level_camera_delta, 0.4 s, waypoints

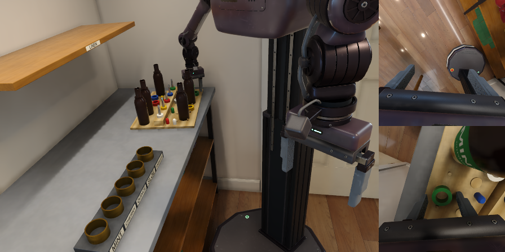R -39 599 1446, 0 100 0, -96 0 -28, 58. L 180 340 377, 0 100 0, -61 0 79, 110. Base. Camera 637, -6 49 87, 99 11 0

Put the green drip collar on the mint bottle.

R500507500500500500500 L500500500
